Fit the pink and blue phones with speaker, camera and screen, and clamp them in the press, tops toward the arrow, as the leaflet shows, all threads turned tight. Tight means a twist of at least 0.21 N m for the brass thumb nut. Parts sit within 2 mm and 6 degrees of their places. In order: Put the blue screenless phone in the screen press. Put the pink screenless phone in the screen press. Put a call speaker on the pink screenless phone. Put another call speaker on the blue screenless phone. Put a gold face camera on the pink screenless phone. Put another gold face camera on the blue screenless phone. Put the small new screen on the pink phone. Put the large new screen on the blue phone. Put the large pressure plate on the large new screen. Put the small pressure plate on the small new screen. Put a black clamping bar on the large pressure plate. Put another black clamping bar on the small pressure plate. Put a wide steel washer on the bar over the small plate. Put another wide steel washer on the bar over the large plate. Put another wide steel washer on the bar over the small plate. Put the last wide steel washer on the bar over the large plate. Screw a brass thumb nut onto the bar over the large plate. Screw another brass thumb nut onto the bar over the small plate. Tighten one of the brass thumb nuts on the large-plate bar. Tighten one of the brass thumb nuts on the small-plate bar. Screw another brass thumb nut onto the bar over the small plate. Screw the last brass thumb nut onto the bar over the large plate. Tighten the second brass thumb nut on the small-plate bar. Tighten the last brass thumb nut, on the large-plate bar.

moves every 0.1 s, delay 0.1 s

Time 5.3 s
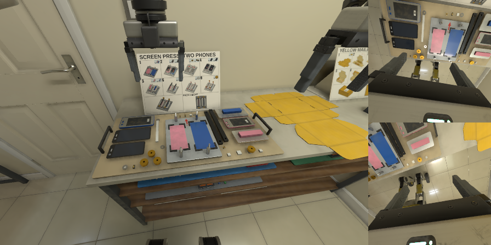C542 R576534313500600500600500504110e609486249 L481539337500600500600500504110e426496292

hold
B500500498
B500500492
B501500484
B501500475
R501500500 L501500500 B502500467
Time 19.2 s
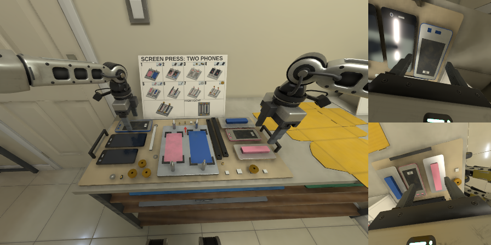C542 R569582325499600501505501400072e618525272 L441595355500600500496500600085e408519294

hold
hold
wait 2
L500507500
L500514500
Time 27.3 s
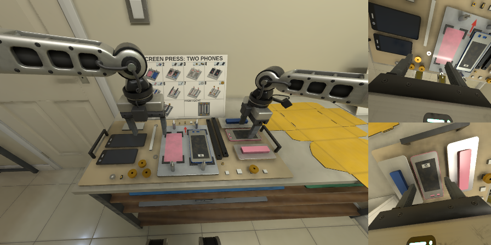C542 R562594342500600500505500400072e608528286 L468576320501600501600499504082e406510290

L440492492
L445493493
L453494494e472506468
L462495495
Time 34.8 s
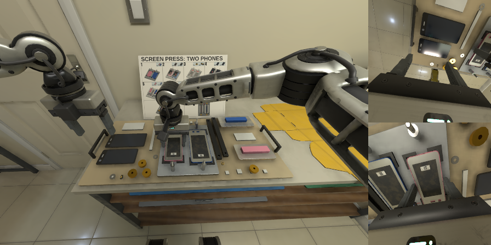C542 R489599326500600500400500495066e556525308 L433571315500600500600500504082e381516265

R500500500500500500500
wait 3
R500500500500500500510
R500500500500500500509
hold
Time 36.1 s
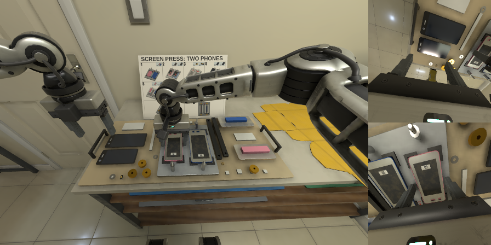C542 R489596326500600500400500495075e556524308 L434572314500600500599500514065e380516265

R521460505500485500460 L514512480500457500471
R538470508500469500479 L517513478500450500500e501497500
R553486510500454499500 L518513477500446500500e502494501
R561496513500447499500 L518514478500445500500e502496503
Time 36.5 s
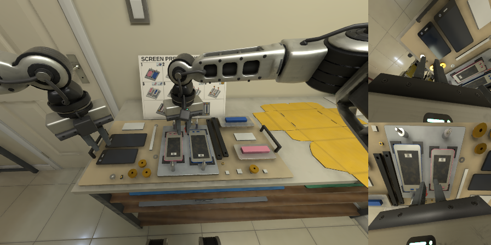C542 R501582329500600501407500463020e566518306 L440577305500600500571500571020e381516265

R562498513499446500500 L516516479500447499500e504499505
R559499512499449500500 L513520482500455499500e503501506
R554498511500453500500 L510523486500465500500
R546499509500460499500 L507527490499480500500
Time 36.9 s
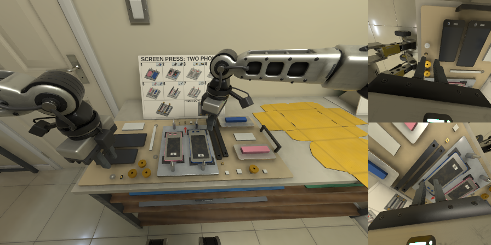C542 R526582334499600500458500409020e587520300 L446584297500600501508500600020e382515267

R537499508500467499500 L504528494
R526499506500476499500 L501523498
R517500503500485500500 L500515499
R509500501500492500500 L500508500
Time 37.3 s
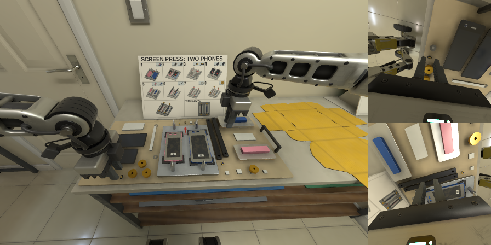C542 R541581337500600500500500400020e598523294 L448595295500600500496500600020e383519271

hold
hold
hold
hold
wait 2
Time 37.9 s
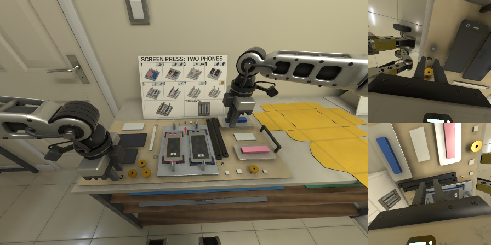C542 R542581337500600500505500400020e599523293 L448596295500600500496500600020e383520271

L502506500500499500500
L504512500
L503513500
L502509501
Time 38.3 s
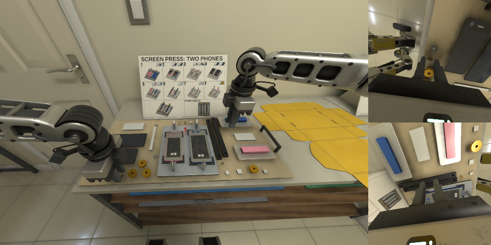C542 R542581337500600500505500400020e599523293 L449599295500600500495500600020e384521273

L501505500
hold
hold
hold
L500500500500500500489
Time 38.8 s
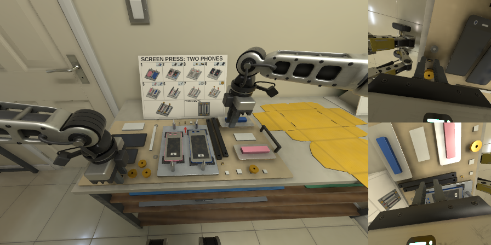C542 R542581337500600500505500400020e599523293 L449601295500600500495500600020e385522274

hold
hold
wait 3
L500488500e498493496
L501475501e499486494
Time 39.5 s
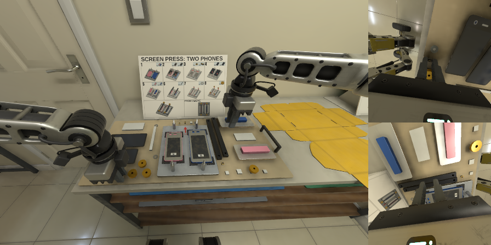C542 R542581337500600500505500400020e599523293 L449601295500600500495500600012e385522274

L504462505501502500500e501481494
L510458511500507500500e507480501
L520468522500522500500e517483515
L529483532500536500500e530489529
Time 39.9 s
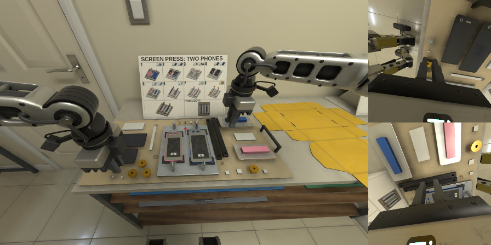C542 R542581337500600500505500400020e599523293 L451587297500600500500500600012e386514273

L535495539500543500500e535496535
L538499542500545500500e540502536
L539500543500545500500e542505534
L539500543500544500500e542508530
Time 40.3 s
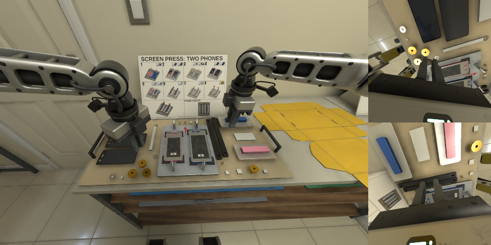C542 R542581337500600500505500400020e599523293 L465582313500600500555500584012e400512286

L539501543501544500500e543509526
L538503542501544499500
L532509536501539499500
L524518528501531500500
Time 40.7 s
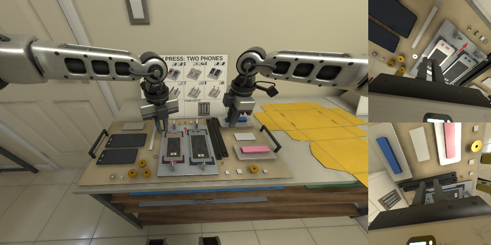C542 R542581337500600500505500400020e599523293 L481583331500600499594500533012e418516298

L514526517501518500500
L506530509
L501526504
L500518501
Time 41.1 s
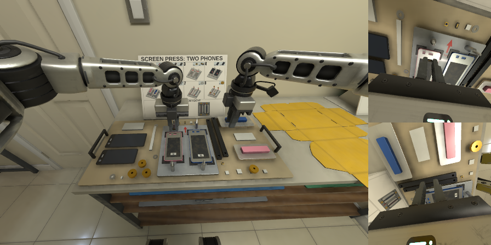C542 R542581337500600500505500400020e599523293 L489592339500600499600500504012e428524302

L500509500
hold
hold
L499500500
hold
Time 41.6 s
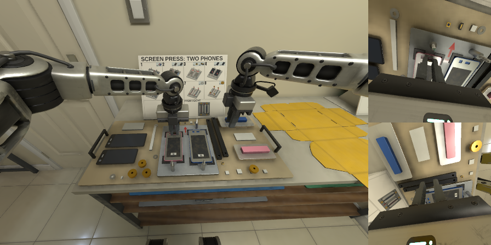C542 R542581337500600500505500400020e599523293 L489597339500600500600500504012e428526303

hold
hold
L500502500
L501503501
L501504501
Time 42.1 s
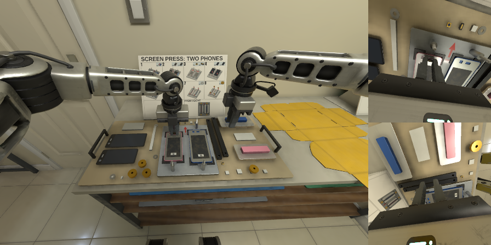C542 R542581337500600500505500400020e599523293 L489598339500600500600500505012e428526303

L500504500
hold
hold
L500501500500500500506
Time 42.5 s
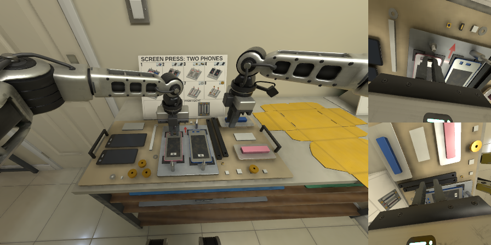C542 R542581337500600500505500400020e599523293 L489598340500600500600500504012e428527303

hold
hold
hold
hold
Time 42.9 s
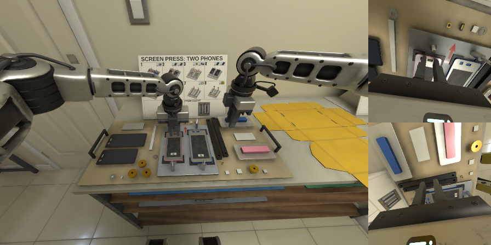C542 R542581337500600500505500400020e599523293 L489599340500600500600500504018e429527303

hold
hold
L500491500
L499479499500500500496
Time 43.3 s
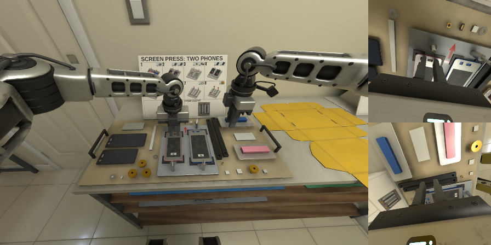C542 R542581337500600500505500400020e599523293 L489598339500600500600500504018e429527303

L493466498500499500500
R498500501 L483462494499496500500
R491500505 L468471489499489500500e469480487
R482501511 L454485484500482500500e457484481
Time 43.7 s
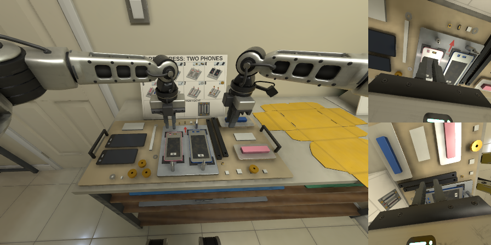C542 R541581338500600500505500400020e599523293 L484584338500600500600500509014e424521301

R470501518 L447494482500479500500
R461502523 L447497482500480500500
R454502526 L450498484499482500500
R452502528 L455499485499484500500
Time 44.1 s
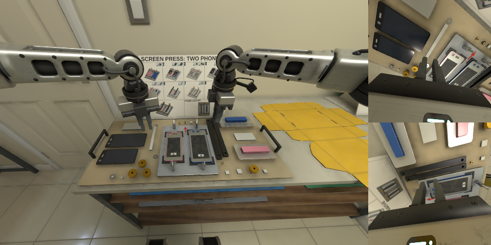C542 R528582346500600500505500400020e588523300 L462582330500600501593499537014e405516291

R451502529 L463499487499486501500
R452504528 L471499490500489501500
R458511525 L480499493500492500500
R467519520 L486500495500495500500e491498490
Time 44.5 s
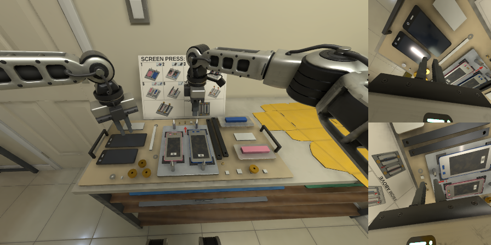C542 R507583357500600500505500400020e563525308 L447581325500600501584500554014e392517281

R481525512 L493500498
R492526506
R498522503
R499515501
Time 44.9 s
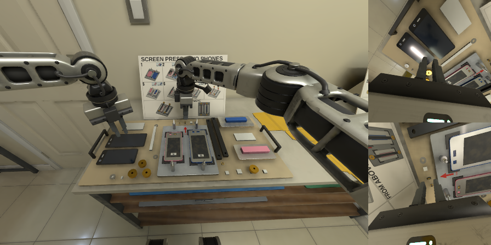C542 R500593362500600500505500400020e549532309 L445581324500600500583500556014e389517278

R501508500
hold
hold
hold
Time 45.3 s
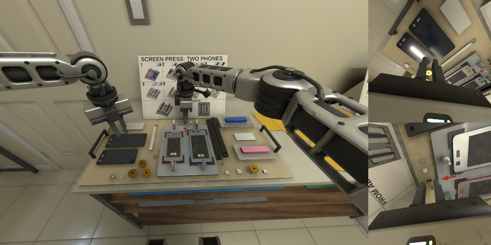C542 R500596362500600500505500400020e549534309 L445581324500600500583500556014e390517278

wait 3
R498506501
R496512502
R497513501
R499510500
hold
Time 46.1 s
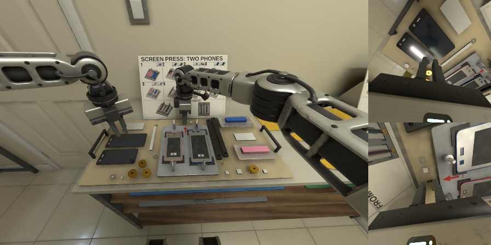C542 R499600362500600500505500400020e547536308 L445581324500600500583500556014e390517278

hold
hold
R500500500500500500490
hold
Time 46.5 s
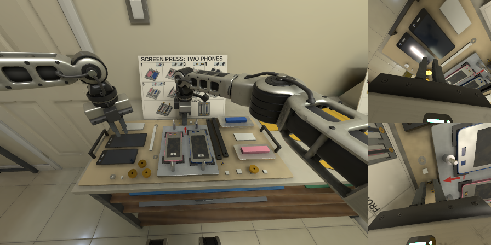C542 R499601362500600500505500400020e547537309 L445581324500600500583500556014e390517279

hold
hold
hold
hold
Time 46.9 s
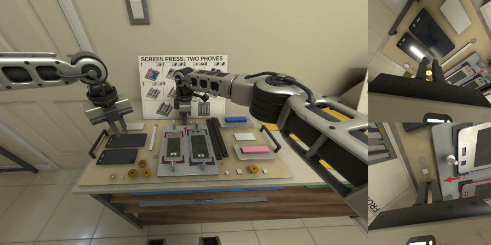C542 R499601362500600500505500400011e547537308 L445581324500600500583500556014e390517278

hold
hold
R500500500500500500510
hold
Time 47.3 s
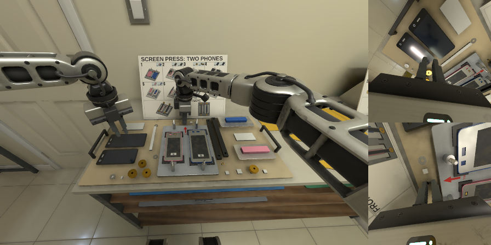C542 R499601362500600500505500400011e547537309 L445581324500600500583500556014e390517279

hold
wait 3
R500501500
hold
hold
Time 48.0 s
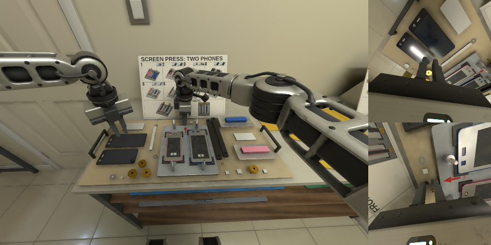C542 R499601362500600500505500400021e547537309 L445581324500600500583500556014e390517279

hold
R500500500500500500489
hold
hold
hold
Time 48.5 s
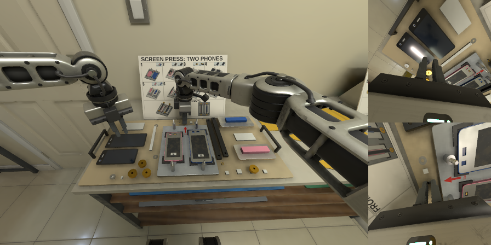C542 R499601362500600501505501400009e547537309 L445581324500600500583500556014e390517278

hold
hold
hold
hold
